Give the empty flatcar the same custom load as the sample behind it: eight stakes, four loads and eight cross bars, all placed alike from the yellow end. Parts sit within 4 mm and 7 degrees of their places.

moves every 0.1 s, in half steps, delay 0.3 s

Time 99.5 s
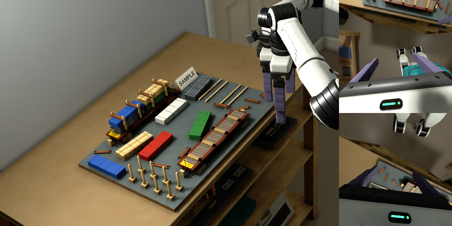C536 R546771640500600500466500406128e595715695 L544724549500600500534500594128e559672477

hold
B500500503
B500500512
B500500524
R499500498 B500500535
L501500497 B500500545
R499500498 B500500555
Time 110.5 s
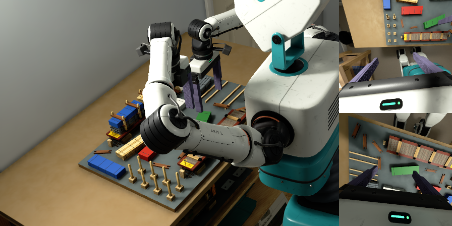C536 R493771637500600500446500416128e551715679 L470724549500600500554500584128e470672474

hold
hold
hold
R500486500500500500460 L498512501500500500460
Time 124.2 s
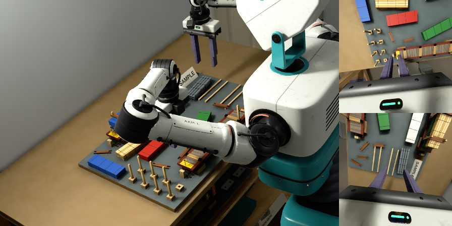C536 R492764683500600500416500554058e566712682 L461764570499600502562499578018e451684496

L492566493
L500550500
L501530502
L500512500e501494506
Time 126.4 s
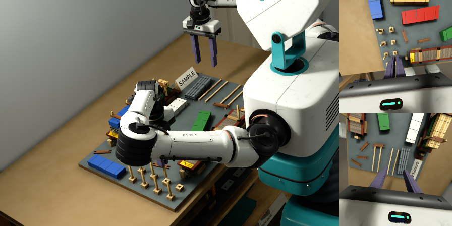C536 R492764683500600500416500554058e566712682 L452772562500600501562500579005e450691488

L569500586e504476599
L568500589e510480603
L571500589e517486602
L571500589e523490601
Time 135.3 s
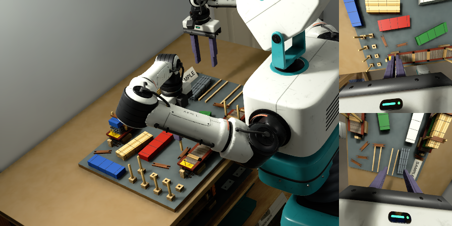C536 R492764683500600500416500554058e566712682 L468767585499600499562501579005e451683512

L594502555e537488580
L584504549e537492571
L570506540
L544506524
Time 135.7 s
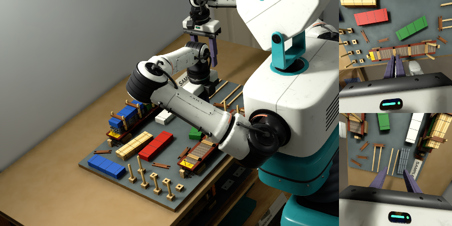C536 R492764683500600500416500554058e566712682 L489768597499600499562501579005e457678530

L520506512
L506504503
hold
hold
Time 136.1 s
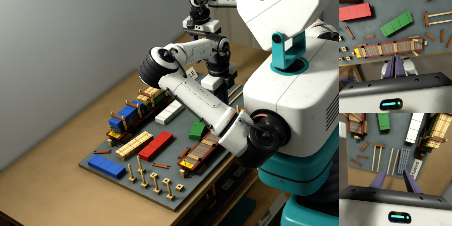C536 R492764683500600500416500554058e566712682 L502769604499600500562501579005e464677544

hold
L498502501
L498504501
L500506500
L500508500
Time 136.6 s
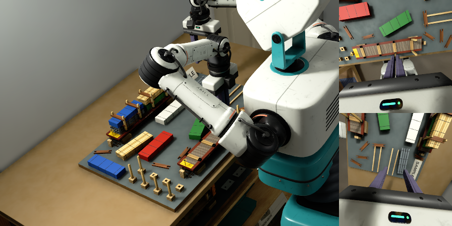C536 R492764683500600500416500554058e566712682 L502769604500600500562500578005e464678544

L500510500
L500510500
L500512500
L500512500
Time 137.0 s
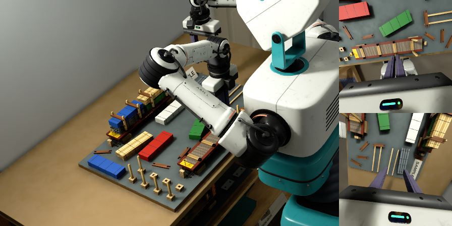C536 R492764683500600500416500554058e566712682 L502771604500600500562500579005e464678545

L500510500
L500508500
hold
hold
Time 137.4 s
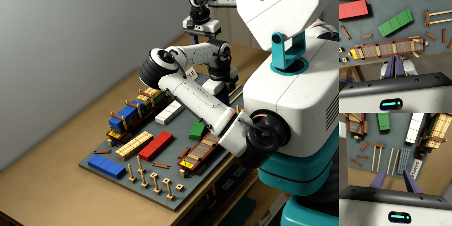C536 R492764683500600500416500554058e566712682 L502773604500600500562500579005e464679545

hold
L500500500500500500513
hold
hold
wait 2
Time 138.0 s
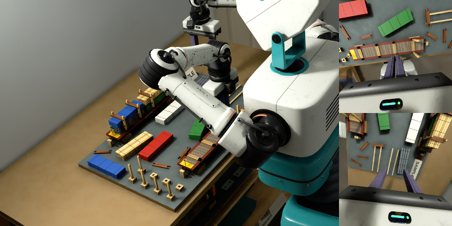C536 R492764683500600500416500554058e566712682 L502774604500600500562500579005e464680546

hold
hold
hold
hold
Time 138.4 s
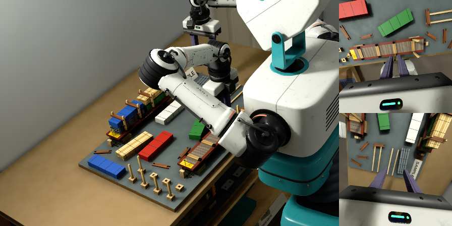C536 R492764683500600500416500554058e566712682 L502774604500600500562500579018e464680546

hold
L500486500
L499470498
L492462497
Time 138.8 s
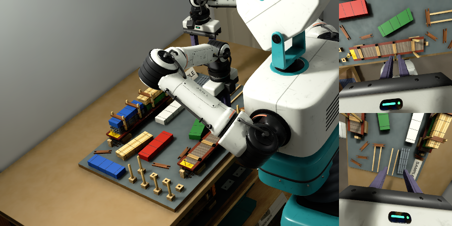C536 R492764683500600500416500554058e566712682 L502774604500600500562500579018e464680546

L481466494
L455480483e483494462
L430494473e471502448
L410500465e463510438
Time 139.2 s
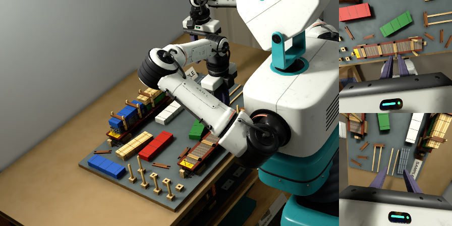C536 R492764683500600500416500554058e566712682 L501768604500600500562500579018e463678544

L402500463e463516433
L401500461e467518432
L401500461e471520436
L399500462e476520440
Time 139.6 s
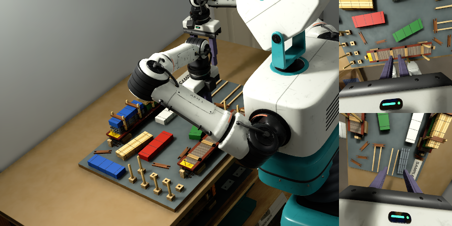C536 R492764683500600500416500554058e566712682 L485766598500600500562500579018e458678533

L398500463e482520444
L399500462e485520449
L401500461e488520455
L402500463e489520461
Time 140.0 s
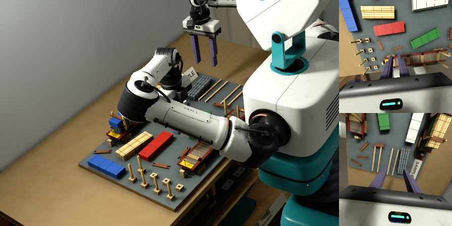C536 R492764683500600500416500554058e566712682 L463766589501600500562499578018e451683518

L405504464e491520469
L420516472e492520480
L443532477e492522488
L469552489e491524496
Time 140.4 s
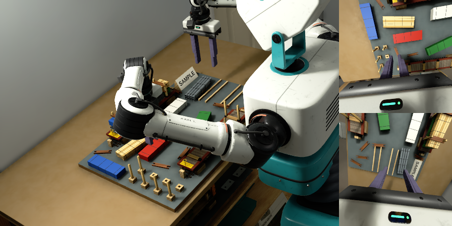C536 R492764683500600500416500554058e566712682 L441766581501600500562499578018e448688508

L489562497e490524503
L497550499e494516505
L500530500
L501514502
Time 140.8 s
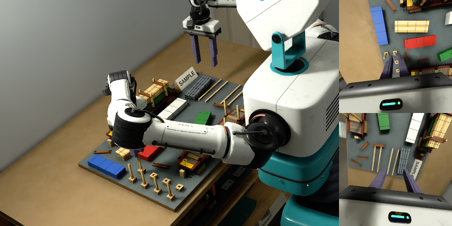C536 R492764683500600500416500554058e566712682 L431775577501600500562500578018e446693505

hold
hold
hold
L500500500500500500482
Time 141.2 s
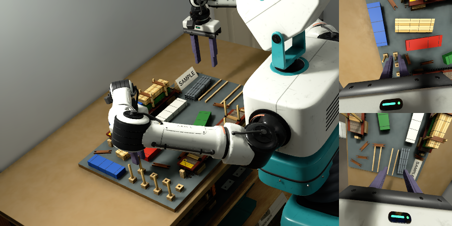C536 R492764683500600500416500554058e566712682 L431781577500600500562500578018e445695505

hold
hold
hold
hold
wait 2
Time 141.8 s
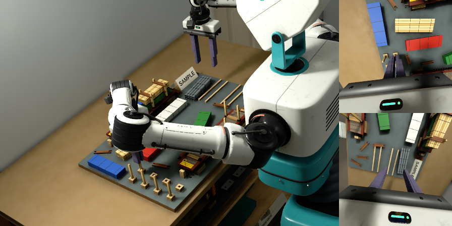C536 R492764683500600500416500554058e566712682 L431781577500600500562500578005e445695506

hold
L500484500
L503466501
L509446504
L519436510
L542452525
L569478541
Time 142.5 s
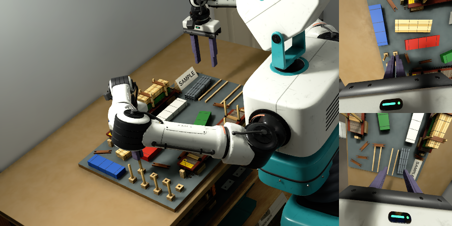C536 R492764683500600500416500554058e566712682 L431776577500600500562500578005e445694505

L587496550e510476546
L594498555e514476553
L596500554e515480560
L596500554e517484563
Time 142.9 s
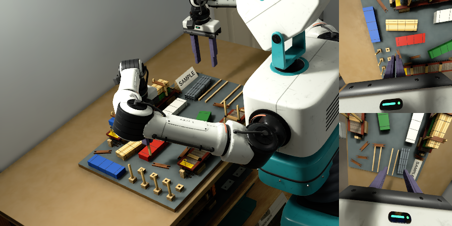C536 R492764683500600500416500554058e566712682 L442767584500600500562501579005e447689509

L596500556e521484566
L595500557e527486569
L596502556e530488570
L593502553e534492570
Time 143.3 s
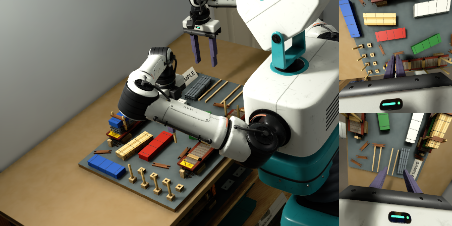C536 R492764683500600500416500554058e566712682 L463767596499600499562501579005e451684522

L584504549e533496564
L570506540e530498554
L545506526
L520506512
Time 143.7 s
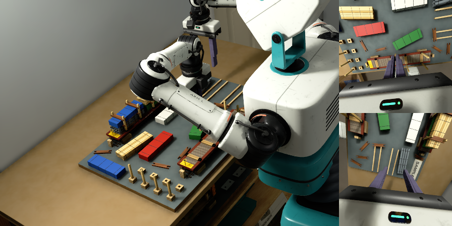C536 R492764683500600500416500554058e566712682 L484768607499600499562501579005e458682538

L505504504
L500502500
hold
hold
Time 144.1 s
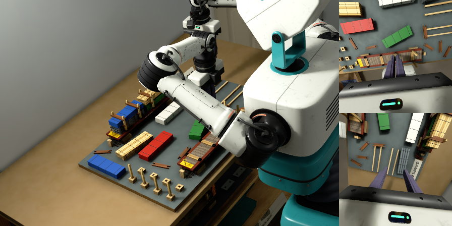C536 R492764683500600500416500554058e566712682 L492769612500600500562500579005e462682546

L498502501
L498504501
L500508500
L500508500
L500508500
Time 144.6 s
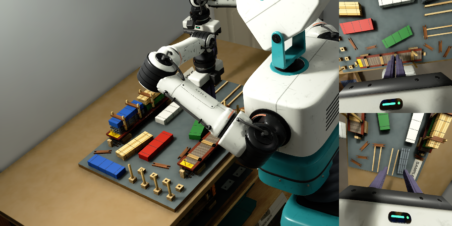C536 R492764683500600500416500554058e566712682 L492769612500600500562500579005e462682546

L500510500
L500512500
L500514500
L500510500
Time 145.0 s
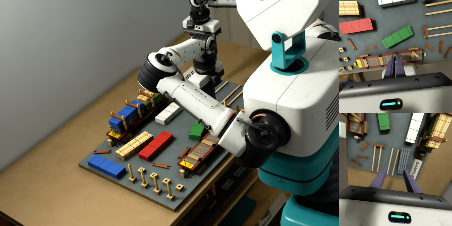C536 R492764683500600500416500554058e566712682 L492771612500600500562500579005e462683547

L500508500
hold
hold
hold
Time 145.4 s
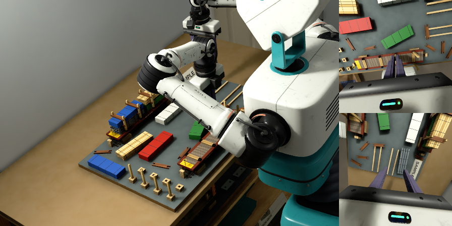C536 R492764683500600500416500554058e566712682 L492773612500600500562500579005e462684547

L500500500500500500513
hold
hold
hold
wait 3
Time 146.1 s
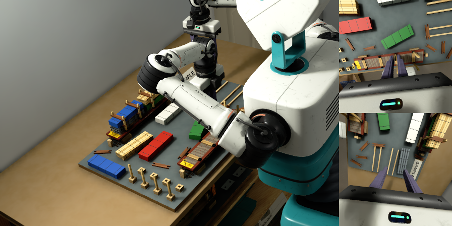C536 R492764683500600500416500554058e566712682 L492774612500600500562500578018e462684547

hold
hold
hold
L500484500
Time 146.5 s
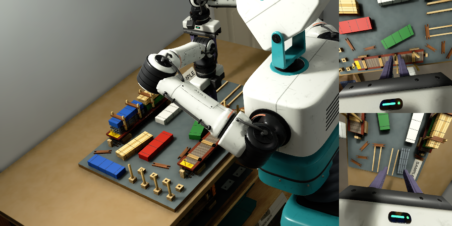C536 R492764683500600500416500554058e566712682 L492774612500600500562500578018e462684547

L499470498
L496464493
L491466482
L475480456e484484452
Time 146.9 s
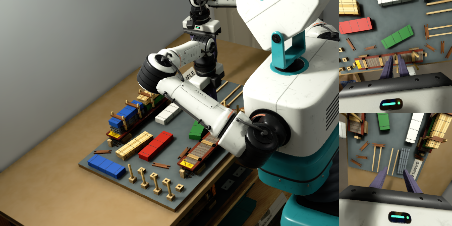C536 R492764683500600500416500554058e566712682 L492772612500600500562500579018e462684547

L462494432e473486431
L453500414e466494412
L450500407e467500402
L449500405e472504397
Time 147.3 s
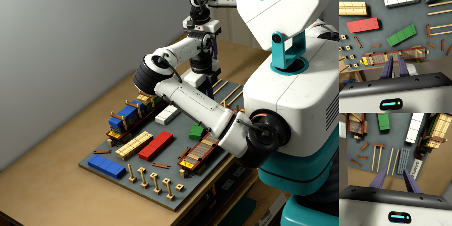C536 R492764683500600500416500554058e566712682 L488766606500600500562500578018e460680541

L449500405e477510395
L449500405e485514393
L448500403e491520392
L446498404e499526390
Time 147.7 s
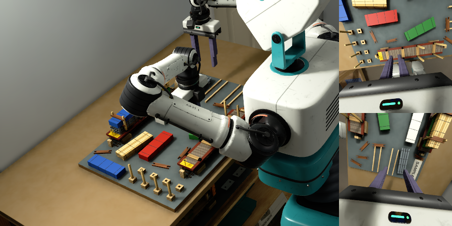C536 R492764683500600500416500554058e566712682 L477766586500600501562499578018e453680520

L446500404e507534391
L449500405e513540394
L451502409e518544400
L458514423e518544421
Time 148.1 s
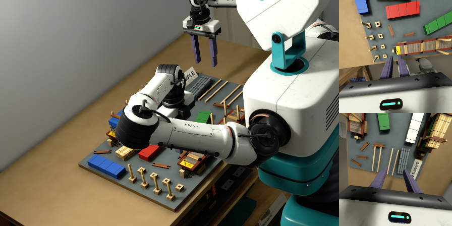C536 R492764683500600500416500554058e566712682 L467766567500600501562499578018e451684495

L468532442
L479552468
L492564488
L499552498
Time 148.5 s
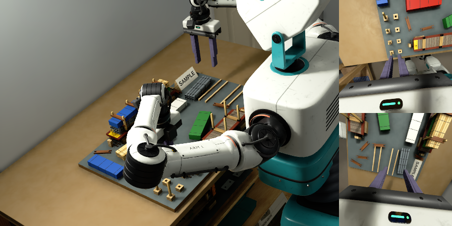C536 R492763683500600500416500554058e566712682 L456768547500600501562499578018e455694473

L500530500
L500512500
L500504500
hold
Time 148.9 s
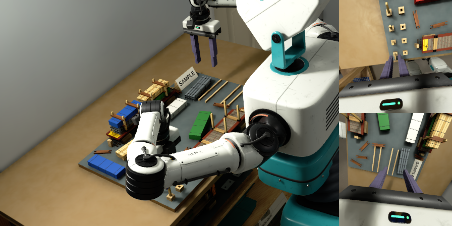C536 R492764683500600500416500554058e566712682 L455779544500600500562500578018e454701470

hold
L500500500500500500482
hold
hold
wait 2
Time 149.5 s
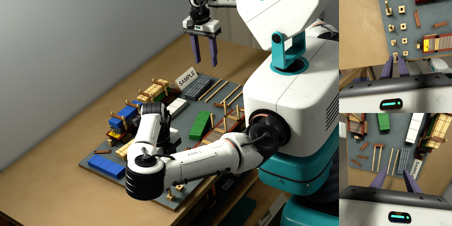C536 R492764683500600500416500554058e566712682 L455781544500600500562500578018e454701470

hold
L500484500
L501466502
L505446506
L513436516
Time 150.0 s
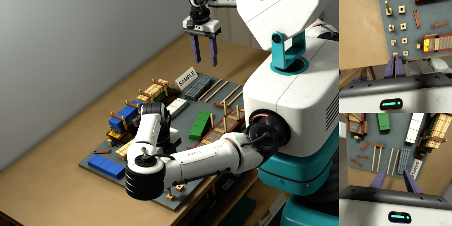C536 R492764683500600500416500554058e566712682 L455781544500600500562500578005e454701470

L532454540
L548480563
L561496579e481448593
L567498587e486450604
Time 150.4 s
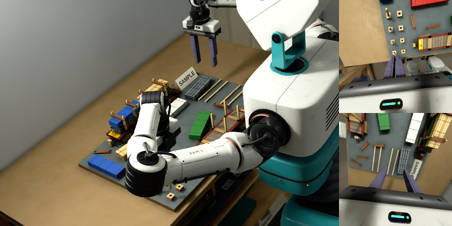C536 R492764683500600500416500554058e566712682 L456770546500600500562500578005e455698471

L570498588e492458607
L570502588e501466610
L568502589e508472611
L567502587e513478608
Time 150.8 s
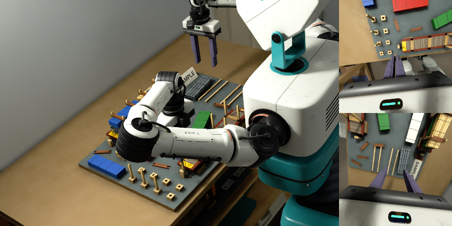C536 R492764683500600500416500554058e566712682 L468767562499600499562501578005e451687491

L563504578e518486596
L552506566e519492580
L533506542
L515506519
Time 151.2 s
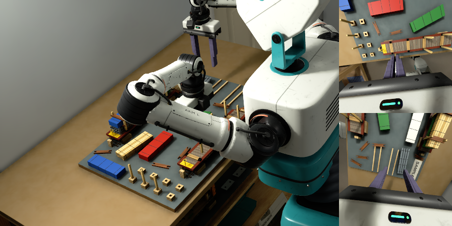C536 R492764683500600500416500554058e566712682 L481767578499600499562501578005e452680516

L503506505
hold
hold
hold
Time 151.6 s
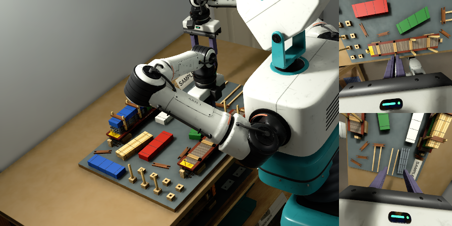C536 R492764683500600500416500554058e566712682 L491769590500600499562501579005e455679528

L500502500
L500504500
L500506500
L500508500
L500510500
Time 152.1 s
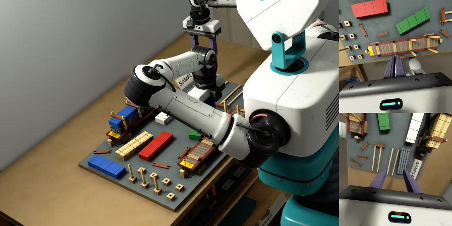C536 R492764683500600500416500554058e566712682 L491769590500600500562500579005e455679528

L500510500
L500512500
L500514500
L500510500
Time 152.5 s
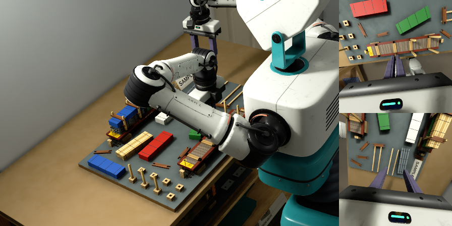C536 R492764683500600500416500554058e566712682 L491771590500600500562500579005e455680529

L498506501
hold
L500502500
hold
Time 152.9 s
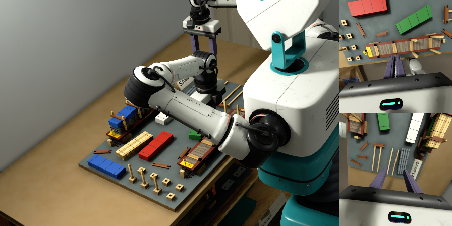C536 R492764683500600500416500554058e566712682 L491773590500600500562500578005e455681529

hold
L500500500500500500513
hold
hold
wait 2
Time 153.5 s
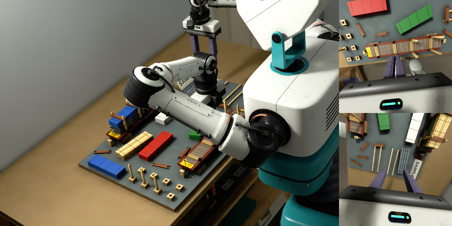C536 R492764683500600500416500554058e566712682 L491774590500600500562500579005e454681529

hold
L500486500
L500472500
L496464497
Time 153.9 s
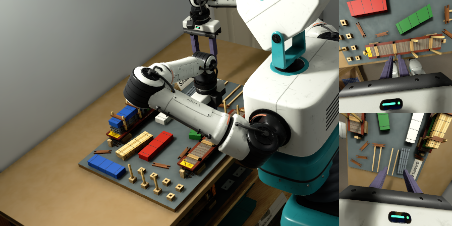C536 R492764683500600500416500554058e566712682 L491774590500600500562500579018e454681529

L488464490
L468478474e494492454
L446494456
L430500444
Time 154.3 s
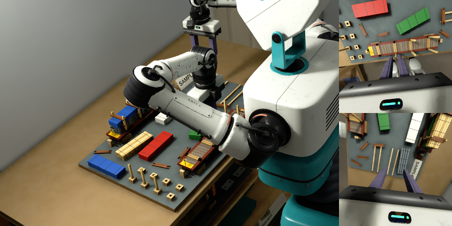C536 R492764683500600500416500554058e566712682 L490768590500600500562500579018e455680528

L422500437
L421500435e488522407
L421500435e495524412
L421500435e499528415
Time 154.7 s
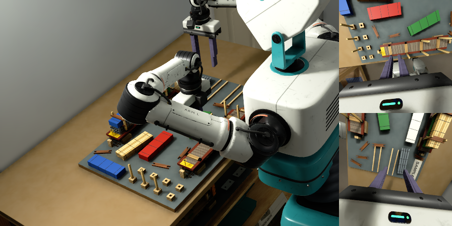C536 R492764683500600500416500554058e566712682 L478766580500600500562500578018e452681514

L419504434e502532420
L420512436e505534427
L424524440e506536438
L439536452
